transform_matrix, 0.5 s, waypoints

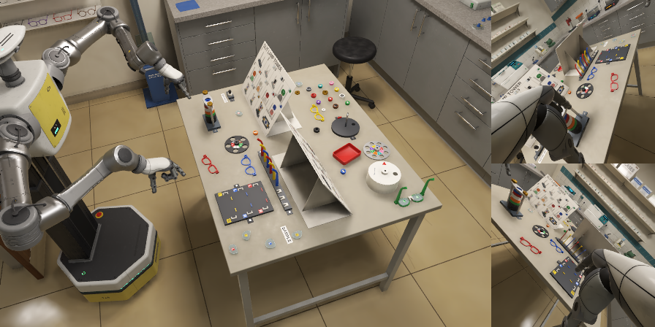R 581 -272 226, 13 -6 -99, 89 45 9, 74, tips 9 -10 133, 17 112 134, 7 47 80, -11 43 72. L 568 270 214, 0 0 -100, -94 34 0, 73, tips 9 10 133, 17 -111 135, 6 -47 80, -11 -43 71. Base. Camera 908 -1181 1298, -2 67 -74, 100 -4 -7
right matrix: -0.443 0.888 0.125 0.581 0.890 0.452 -0.056 -0.272 -0.106 0.087 -0.991 0.226; gripper: 0.074; thumb: 0.009 -0.010 0.133; index: 0.017 0.112 0.134; middle: 0.007 0.047 0.080; ring: -0.011 0.043 0.072
left matrix: -0.341 -0.940 0.002 0.568 -0.940 0.341 -0.003 0.270 0.002 -0.003 -1.000 0.214; gripper: 0.073; thumb: 0.009 0.010 0.133; index: 0.017 -0.111 0.135; middle: 0.006 -0.047 0.080; ring: -0.011 -0.043 0.071
base: 0.000 0.000 0.000

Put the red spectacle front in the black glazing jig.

right matrix: -0.338 0.941 0.000 0.567 0.941 0.338 0.001 -0.270 0.000 0.001 -1.000 0.213; middle: 0.006 0.047 0.080; ring: -0.010 0.043 0.072
left matrix: -0.341 -0.940 0.002 0.568 -0.940 0.341 -0.004 0.270 0.003 -0.003 -1.000 0.214; index: 0.017 -0.113 0.135; ring: -0.011 -0.043 0.072
